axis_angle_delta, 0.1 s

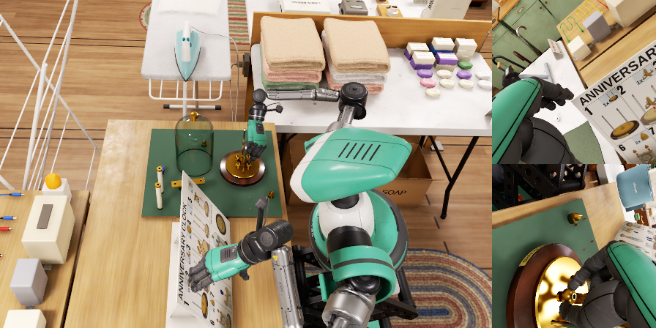R 318 -410 63, 40 14 -90, -35 94 -1, 7, tips 15 32 125, 15 63 126, 7 44 64, -10 42 58, -22 41 52. L 436 240 339, 0 0 -100, -100 0 0, 96, tips 15 12 123, 21 -106 124, 4 -106 125, -13 -107 122, -28 -104 102. Base. Camera 473 801 1336, -8 -67 -73, -100 4 7

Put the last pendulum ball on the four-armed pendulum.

right position: 0.0 0.0 -0.2; gripper: 0.8; thumb: 0.0 -0.1 0.0; index: 0.0 0.1 0.0; middle: 0.0 0.0 0.1; ring: 0.0 -0.1 0.0; little: 0.1 0.0 0.1
left position: 0.0 0.0 0.0; rotation: 0.82 -0.58 0.03 0.1
base: 0.0 0.0 0.0
